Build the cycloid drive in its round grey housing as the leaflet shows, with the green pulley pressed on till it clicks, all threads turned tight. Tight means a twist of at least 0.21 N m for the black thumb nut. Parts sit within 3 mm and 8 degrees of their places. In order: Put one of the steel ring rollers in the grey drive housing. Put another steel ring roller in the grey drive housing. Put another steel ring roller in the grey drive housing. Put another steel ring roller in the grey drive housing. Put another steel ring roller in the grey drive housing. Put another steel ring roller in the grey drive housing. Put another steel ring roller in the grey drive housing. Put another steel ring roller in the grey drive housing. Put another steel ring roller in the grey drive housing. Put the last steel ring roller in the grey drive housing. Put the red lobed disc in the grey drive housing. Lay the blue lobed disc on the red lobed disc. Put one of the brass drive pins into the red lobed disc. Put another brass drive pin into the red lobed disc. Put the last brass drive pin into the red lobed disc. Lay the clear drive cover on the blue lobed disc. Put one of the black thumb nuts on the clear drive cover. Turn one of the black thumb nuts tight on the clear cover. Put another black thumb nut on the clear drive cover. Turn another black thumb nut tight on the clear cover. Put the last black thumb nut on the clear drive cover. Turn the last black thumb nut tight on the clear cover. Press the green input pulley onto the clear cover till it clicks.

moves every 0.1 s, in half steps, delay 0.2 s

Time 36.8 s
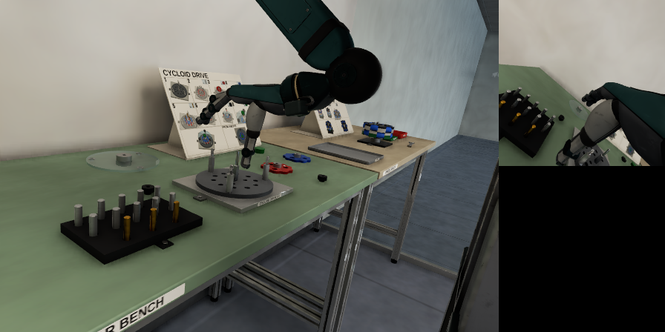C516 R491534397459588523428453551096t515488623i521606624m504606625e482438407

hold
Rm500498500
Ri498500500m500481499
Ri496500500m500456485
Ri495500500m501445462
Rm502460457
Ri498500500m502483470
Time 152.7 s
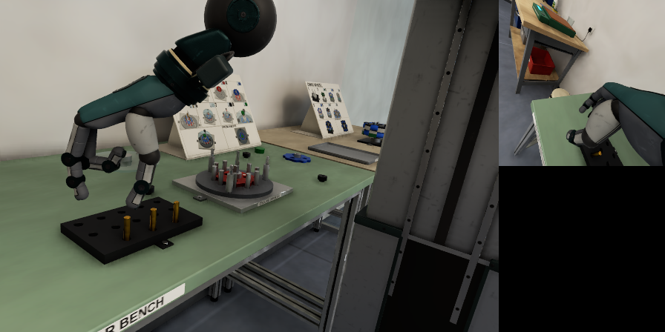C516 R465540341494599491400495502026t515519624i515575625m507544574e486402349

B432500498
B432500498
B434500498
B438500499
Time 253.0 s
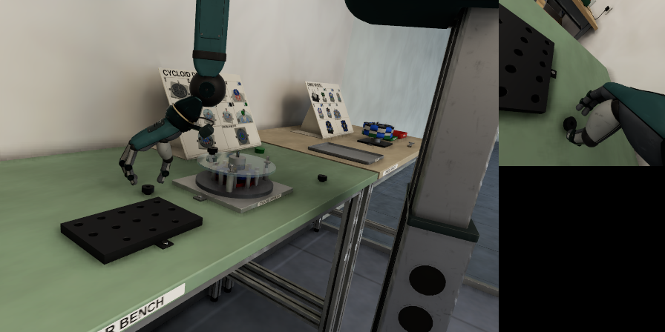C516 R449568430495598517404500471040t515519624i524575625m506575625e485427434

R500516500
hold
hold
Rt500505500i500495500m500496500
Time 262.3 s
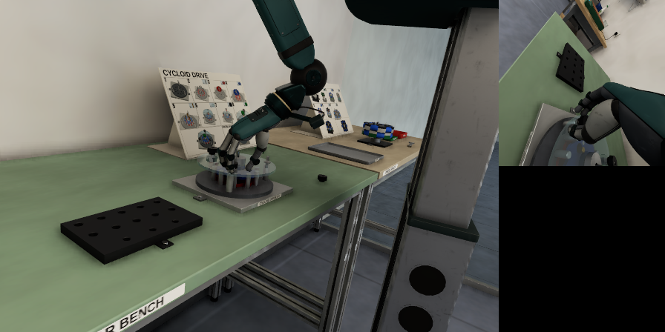C516 R499554431489597524410500457027t518528624i524569625m507572626e486426430

R464502523500508500500m499495498
R448500481500492500500i498493499m500499500
R475498462500486500500i499498500
R511500461500486500500m500501501
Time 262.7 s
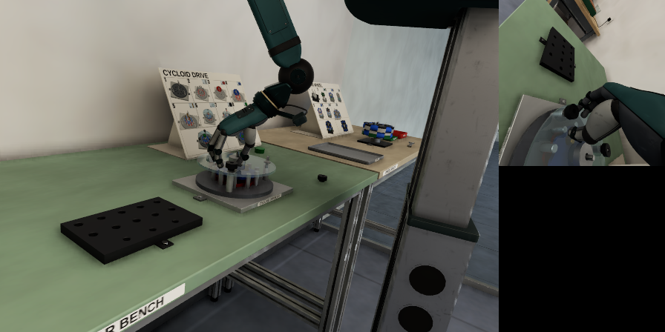C516 R492555439491597524406499467029t515525625i524570626m506568625e485423439

R518500460500486500500t505504499i500501500
R512498459500486500500t509508499
R534498476t509511499
R558500502t505512499
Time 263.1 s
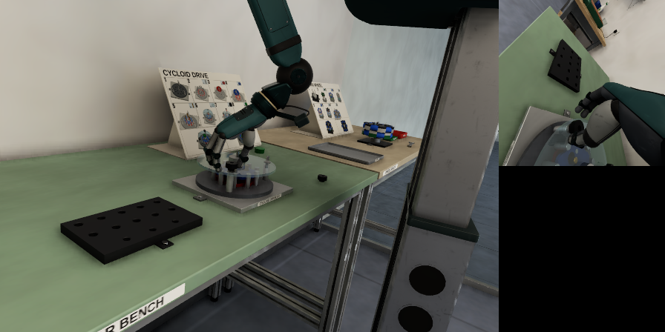C516 R493555431489597523410500457038t511516625i524569625m506569626e486423431

R532502529500510500500t500503500
R489500547500518500500t498499500
R476500557500522500500t498497500
R482502560500522500500m499492498
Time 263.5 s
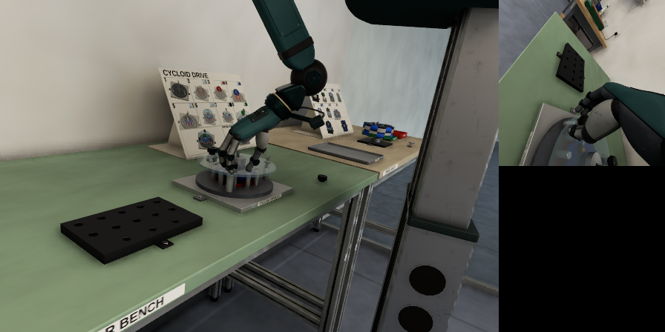C516 R499555431489597524410500457028t518527624i524569625m507572626e486426430

R466502524500508500500t499499500i499494499
R448500481500492500500i499493499m500499499
R473498460500486500500i500498500m500501500
R509500461500486500500
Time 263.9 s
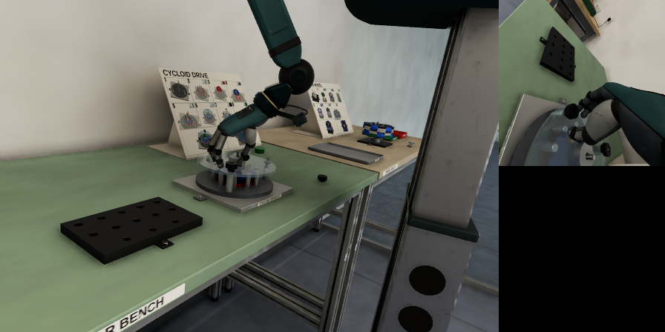C516 R492555439491597524406499467029t515525624i524570625m506568625e485424440

R518500460500486500500i500501500
R512498459500486500500t510508500
R534498476500492500500t509511500
R558500502500500500500t506513499
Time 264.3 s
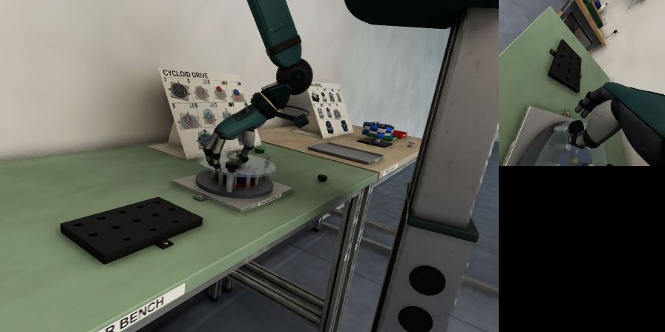C516 R492555431489597523410500457038t511516625i524569625m506569625e486423431

R534502529500510500500t501504499
R489500547500518500500t498499500
R476500557500522500500
R487502563500524500500m499492498
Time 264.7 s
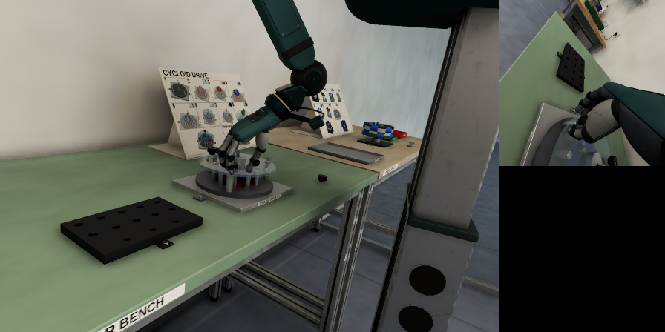C516 R499555432489597524409500459030t518527624i524569625m507575626e486427430

R498500546500516500500
Rt499499500i499492499m500499500
hold
Ri500499500
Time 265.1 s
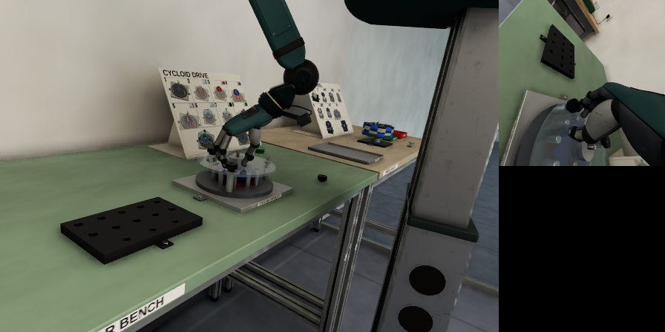C516 R496555442492597525404500471029t516525624i524570625m506568625e485425442

Rm500501500
hold
Ri500501500
hold
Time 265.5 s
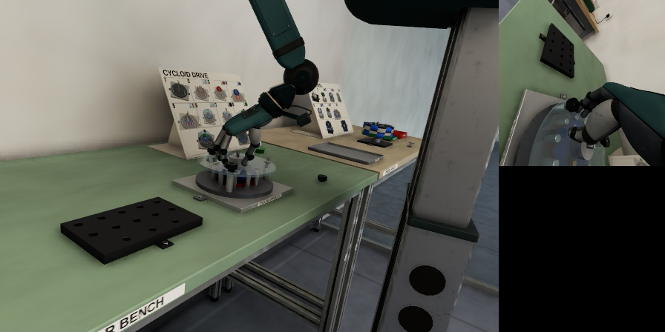C516 R496555442492597525404500471029t515524624i524568625m506569625e485425442

R494500497
R469500479500492500500
R447500460500486500500
R474500456500484498500
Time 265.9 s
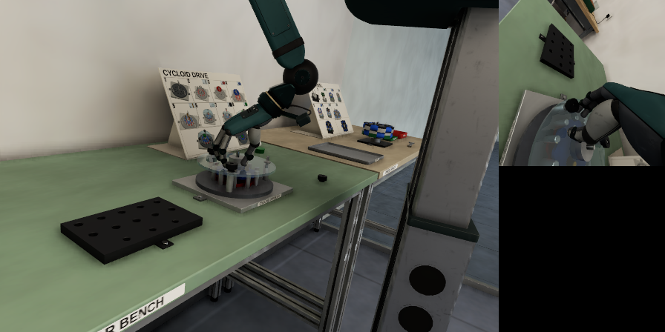C516 R495555441492597525405500470030t515524624i524569625m506570625e485425442

R511498461500486500500
R520498460500486500500t505503500
R514500458500486500500t508507499
R536500475t508511499
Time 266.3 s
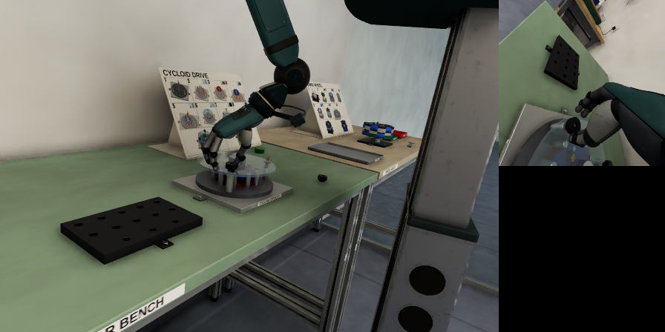C516 R491555434490596524408500461036t509518625i524569625m506570625e485422433

R560500504t505512499
R534500531500510500500t501503500
R487500547498518500500t498499500
R476502557500524500500m499495499
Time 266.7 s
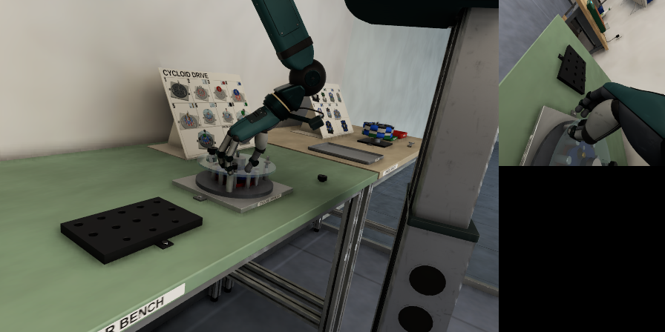C516 R500555430489596524410500456028t517527624i524569625m507570625e486426428

R484502560500522500500t498498500m499492499
R466500524500508500500i499494499m499495499
R448500479500492500500i499492499m500499500
R473500460500486498500i500498500m500501500
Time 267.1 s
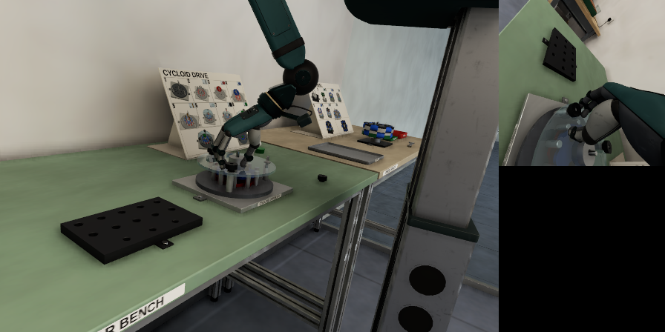C516 R495555440492597525405500469031t515525624i524572626m507569625e485425440

R509500461500486500500
R517498462500486500500t505504500i500501500
R514498459500486500500t509508500
R536500477t509511499
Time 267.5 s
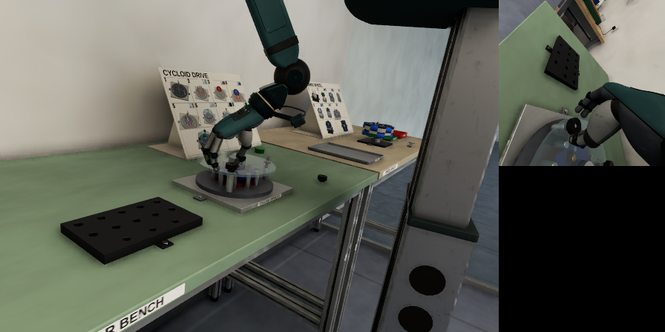C516 R492555433490597524409500460036t509517624i524569625m506569625e485423433

R558500504t506512499
R532500529500510500500t501503499
R487500547500518500500t498499500
R478502560500522500500
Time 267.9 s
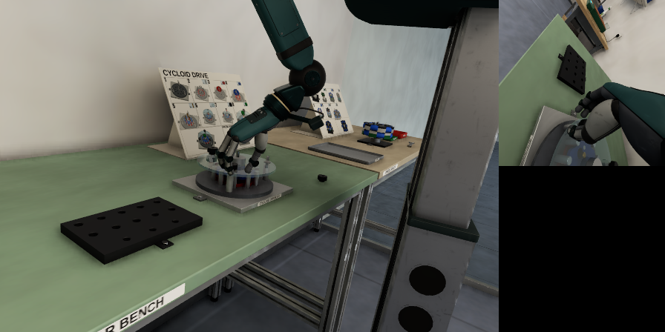C516 R500555430489597524410500456028t518527624i524569625m507570625e486426428

R484502560500522500500t498498501m499492499
R466502524500508500500
R448500481500492500500t499499500i499493499m500499500
R473498460500486500500m500501500
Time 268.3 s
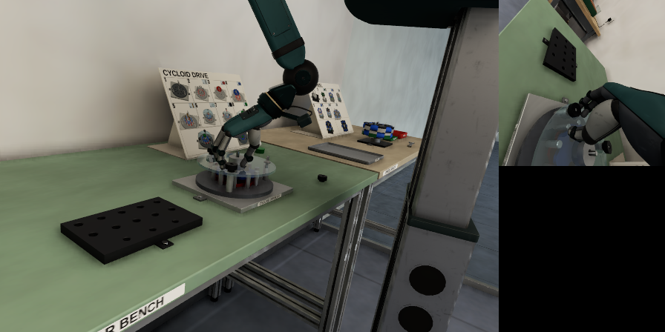C516 R495555440492597525405500469031t516525624i524572625m506569625e485425440

R509498461500486500500i500499500
R518500460500486500500t504504500i500501500
R514498459500486500500t509507500
R536498477500492500500t511511499
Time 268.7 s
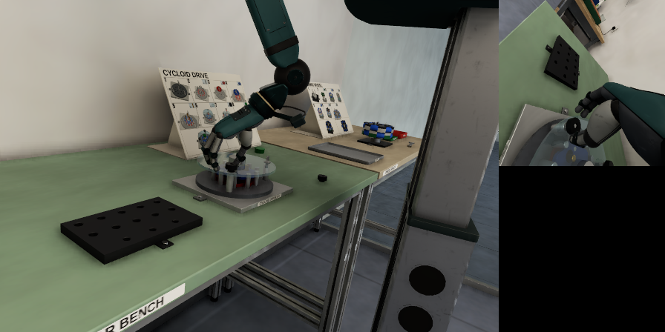C516 R492555433489597524409500460036t507517624i524568625m506569625e485423433

R558500502500500500500t507512499
R532502529500510500500t502504499
R488500543502514502500t498498500i500501500m500501500
R470500526509496505500
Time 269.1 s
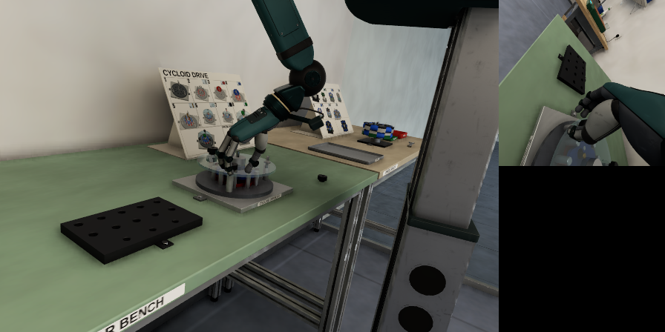C516 R500555430489597523410500456028t518527624i524569625m507569625e486426428

R477502509521476509500m498494499
R490502499526466514500
R503502496526468516500
R504500499515480510500m500501500
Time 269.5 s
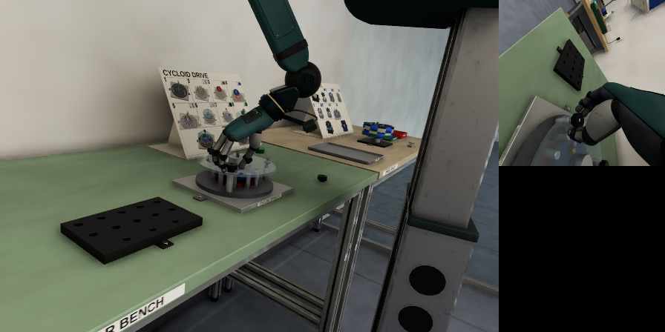C516 R495555434481593531414500448031t516524624i524570625m506570625e486426432

Rm500501500
hold
R500500500500500500500
hold
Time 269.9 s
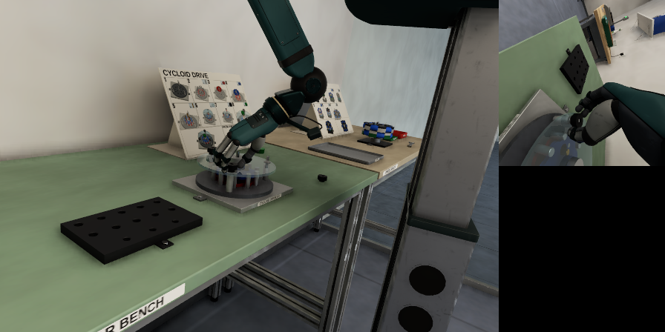C516 R495555434471588537421500439031t516524624i524570625m506570625e486430430

hold
R500500500t500504500i500496500m500495500
hold
Ri500496500m500495500
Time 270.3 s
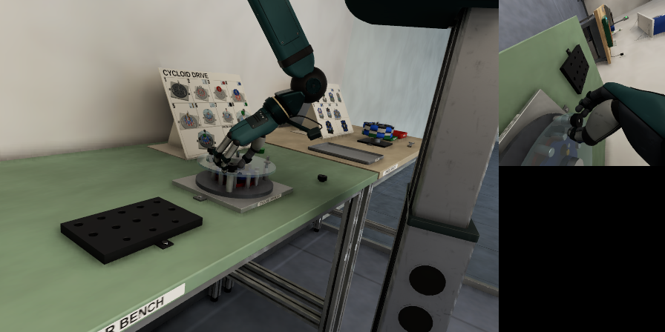C516 R495555434471588537421500438031t516524624i524570625m506570625e486430430

Rt499503500i500496500m500495500
Rt499500500i500496500m500500499
Rt500498500i500496500m500500499
Rt500506499i499499500m500495499
Rt501517496i499493498m499490497
Rt502522494i498491497m499488496
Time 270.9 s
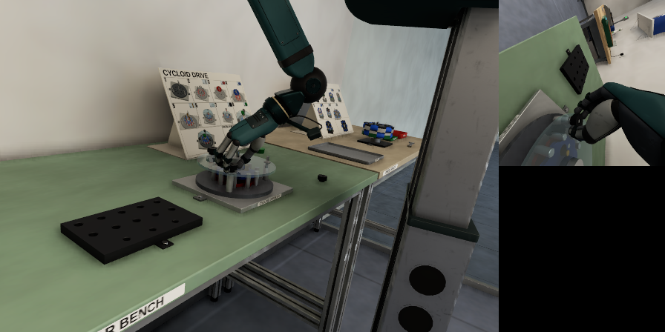C516 R495555434471588537421500438024t515526624i524564625m506566625e486430430

R500500502496504497500
R498500502493510495500t502521493i498490497m500487495
R495498503485520492500t503523492i498488496m500485494
R495498503478528487500t503527490i498487496m500484494
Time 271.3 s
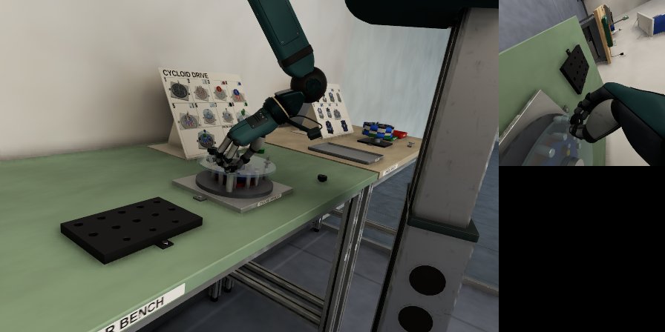C516 R495555434472589536420500439019t515529624i524563625m506564625e486430430

R495498505476534487500t504530488i498486495m499483493
R495498507475536489500
R497498506475536490500t507530488
R497498508475538492500
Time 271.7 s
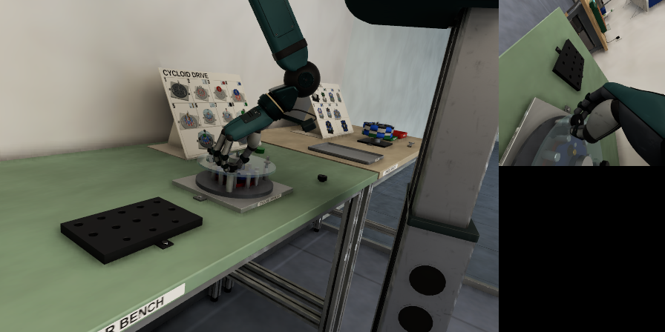C516 R495555434486595527410500456018t513529624i524562625m507563625e486425433

R497498508475538494500
R499498506476538495500
R499498508476538497500t512529488
R501500508476538499500
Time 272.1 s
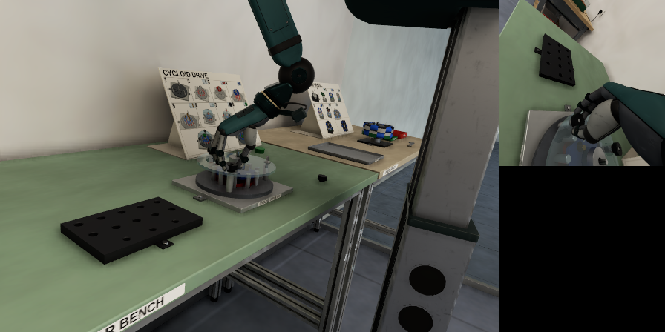C516 R494555434497599511402499482017t509530624i524562625m506563625e485423436

R501500508475538503500
R501500508475538503500t515529488
R503500506473540504500
R503500506473538506500
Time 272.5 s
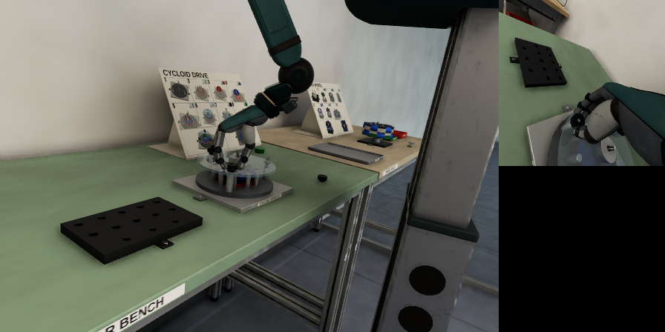C516 R494555434499600493400499510017t508530623i524561625m506563625e485423439

R505502507475536509500t517529488m499483492
R505502507476534511500
R503502505481526507500t519529488
R504502503487518506500
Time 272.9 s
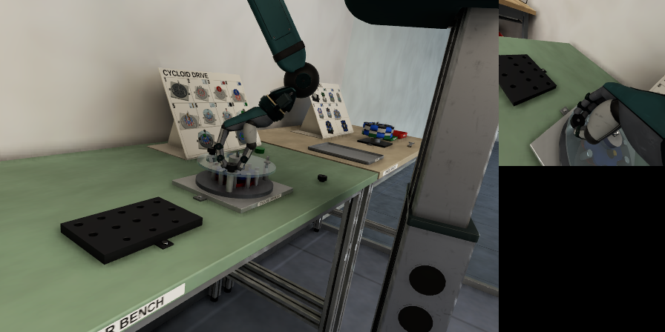C516 R494555435490596475407500536017t507531623i524562625m506564625e485428442

R500502502t520528489i496485494m499482492
hold
Rt521527489i496483494
hold
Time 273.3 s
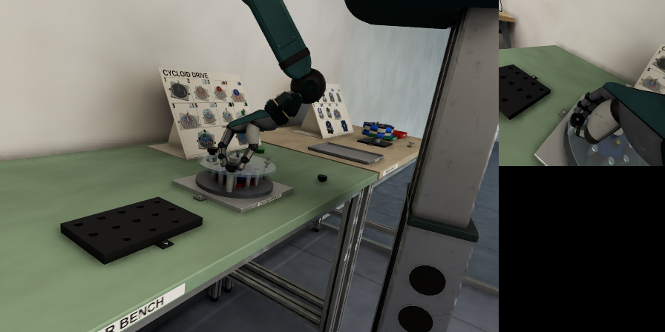C516 R495555435482593467412500548016t507533622i525564625m506563625e486432443

Rt514522493i497487496m500488495
Rt506507499i499496499m500496499
Rt500499500i500501500m500501500
Rt501497500i500504500m500503500
Rt501495500i500505500m500505500
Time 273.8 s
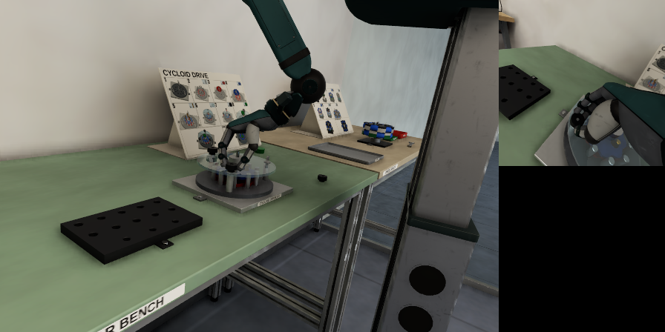C516 R495555435482593468412500548016t507532623i525564626m505563625e486432443

Rt506490501i499509499m501509500
R500500500t509490501i499506499m501509500
Rt507495501i499503500m502508500
Rm501502500
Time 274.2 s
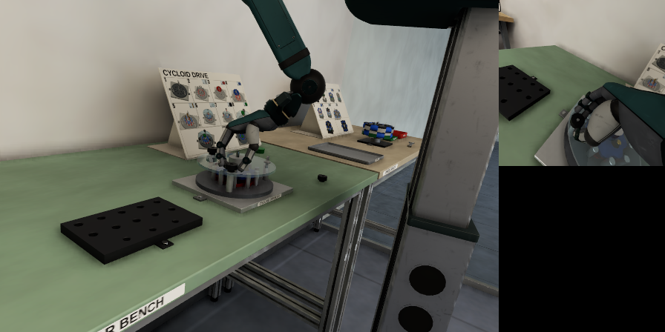C516 R495555435482593467413500549028t508526623i525570625m505568625e486432443

Rm500498500
Ri500499500
hold
R500498500
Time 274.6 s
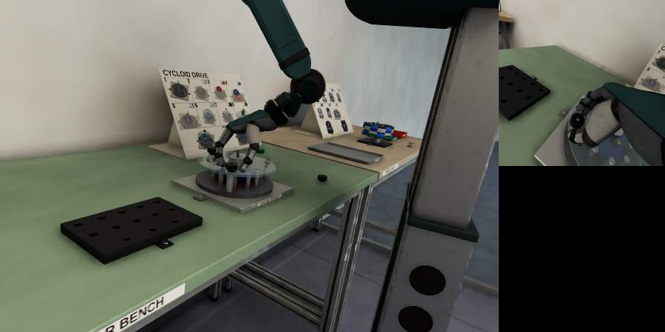C516 R495555435482593467413500549038t515520624i524573625m507574625e486432443

hold
hold
hold
R500484500t501498500i500502500m500502500
R506470501
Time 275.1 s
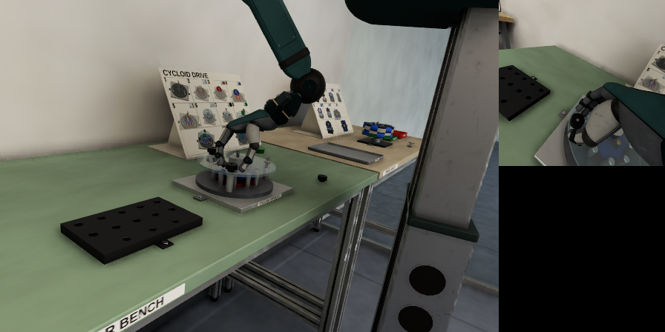C516 R495555435482593467413500549037t515521624i524572625m506572625e486431443

R535468509510492497500i500502500
R566476519519486495500
R583490530525486495500
R592502537525490493500
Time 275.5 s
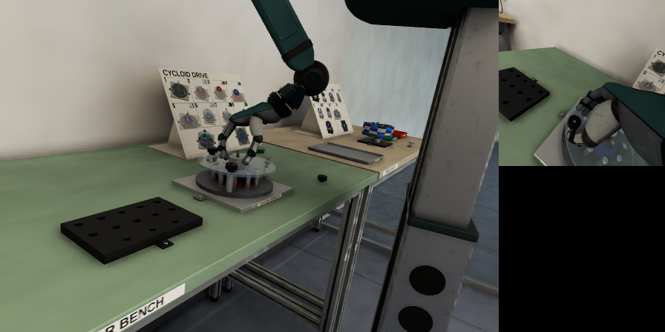C516 R496551435482593468412499548040t515519624i524574625m506574625e486428444

R592510547525498491500
R589514555523508491500
R583516558519518491500
R574518561516526490500
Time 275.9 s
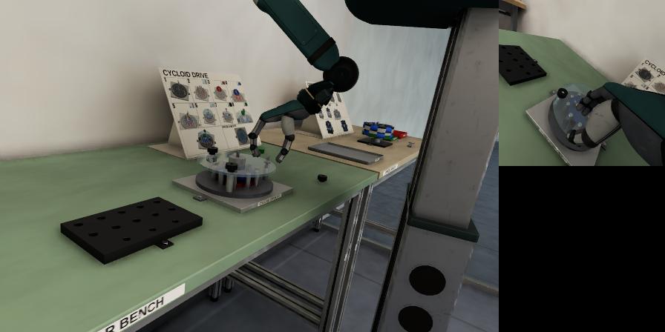C516 R517550445489599487408495540041t515519624i524575625m506574625e488438457

R564518559513532492500
R557516556511534491500
R549516555507536491500
R545516557505536491500
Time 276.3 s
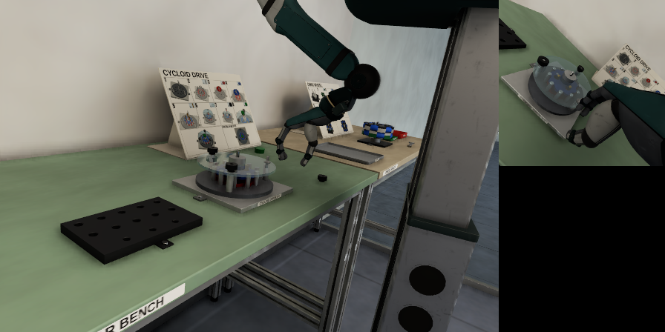C516 R533553458495600501417495555041t515519624i524575625m506574625e501449482

R545518557505534491500
R546518559505534491500
R552518566505536491500
R555520572504534488500
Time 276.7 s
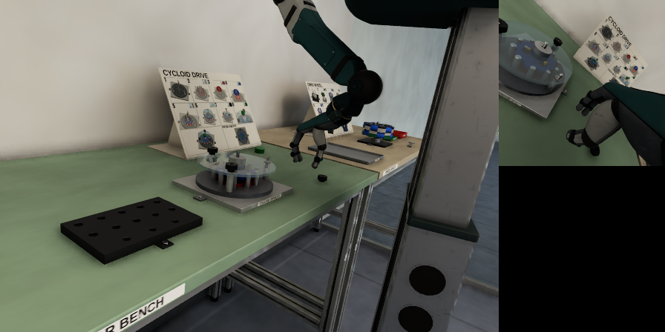C516 R543557470502600506434497575041t515519624i524575625m506574625e521451504

R558524577504530488500
R557524572502526488500
R540526550501516492500
R521526525501508496500
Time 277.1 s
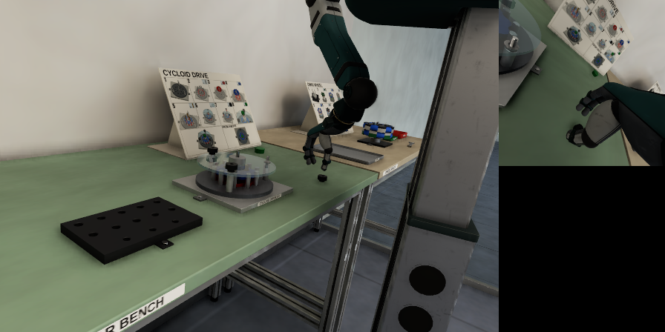C516 R553561483510599507452499588041t515519624i524575625m506574625e547447518

R507518507
hold
hold
hold
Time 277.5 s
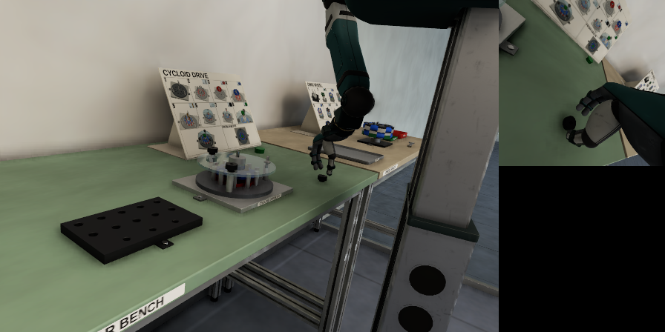C516 R560567492516599506462500592041t515519624i524575625m506574625e557447520

hold
R500512500t500502500i500499500m500499500
R502522500t500507500i500497500m500497500
R502526498t500502500i500499500m500499500
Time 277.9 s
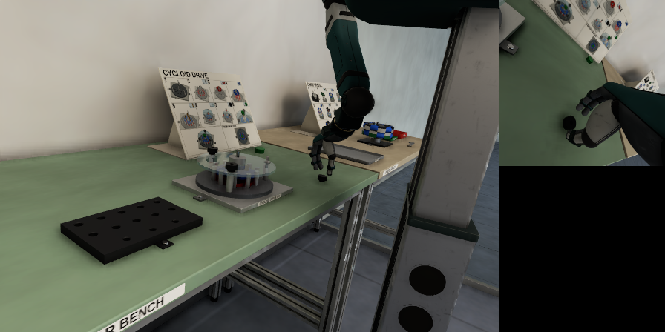C516 R560567492516599507462500592041t515519624i524575625m506574625e557447520

R500524500t500499500m500501500
R500516500i500501500
hold
hold
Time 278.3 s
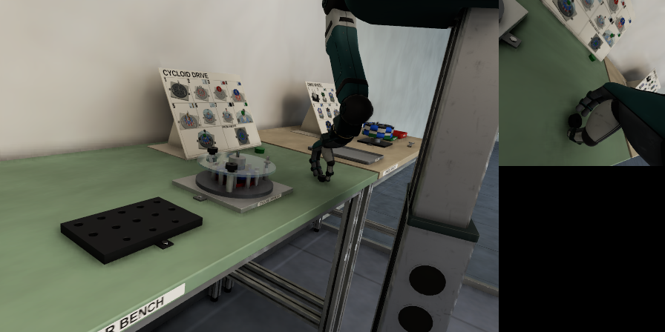C516 R561571492516598507462500592035t516522624i524573625m506573625e557451519

Rt500504500i500495500m500496500
hold
Ri500495500m500496500
Rt500503500i500495500m500496500
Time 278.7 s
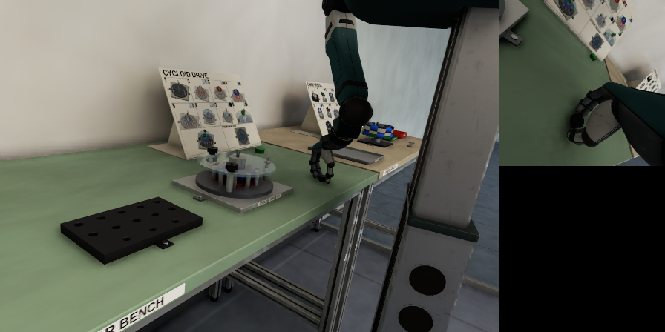C516 R560573492516598507462500592034t515522624i524571625m506572625e557452519

Ri500495500m500496500
Rt500503500i500495500m500496500
Rt500503500i500495500m500496500
Rt499500500i500499500m500496500
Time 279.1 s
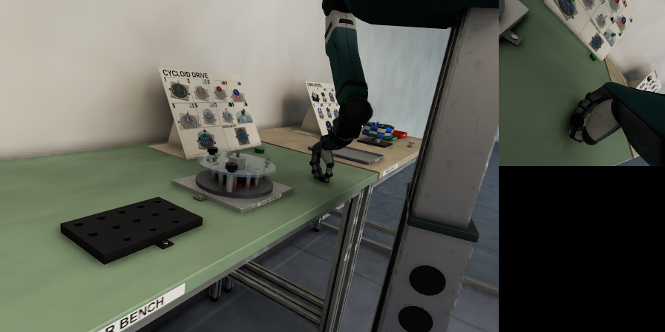C516 R560573492516598507462500592026t516525624i524566625m506568625e557451519

Rt500498500m500496500
Rm500496500
Rm500495500
Rm500498500
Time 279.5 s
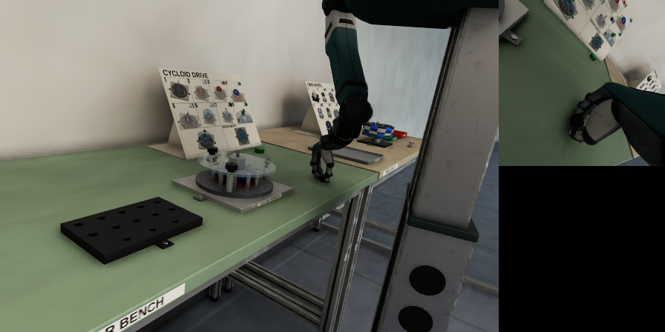C516 R560573492516598507462500592023t515524624i524564626m506562625e557451519

Rt500505499i500497499
Rt500508499i499496499m500500499
R500498500t500507499m500499499
R500484500t500506499m500497498
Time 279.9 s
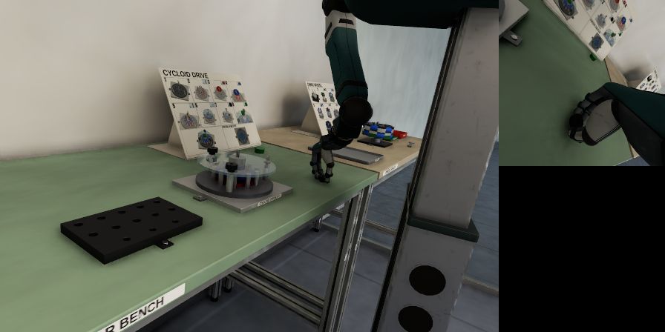C516 R560573492516598507462500592022t515525624i524562625m506561625e557451519

R496468497500498500500t501507499i500495499m500496498
R478454485500486500500
R459448474500474500500t501509499i499494499m500496499
R448460467500468500500t501510498i499494498m500495499
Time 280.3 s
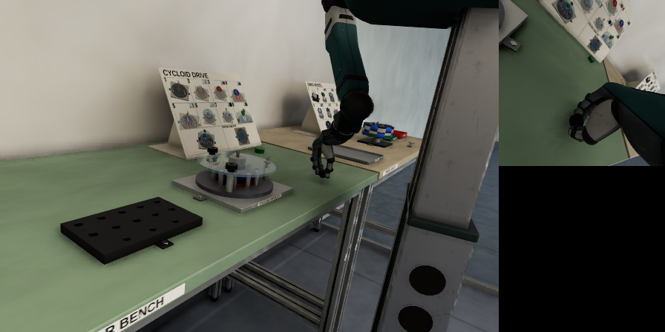C516 R560568492516599507460500592020t515526624i524562625m506560625e557449520

R444474464500464500500t501511497i499493498
R445478462500464500500t501513497m500494498
R444478464500464502500
R444480464500464502500
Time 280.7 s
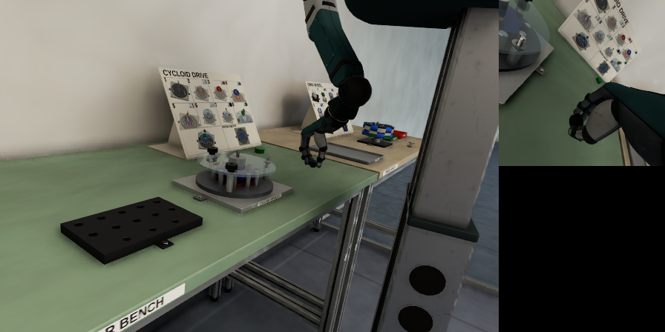C516 R549560485514598511439500579019t515526624i524561625m506560625e539444516

R445482462500464500500
R444480464500462500500
R443478462500464500500
R443478462500464500500
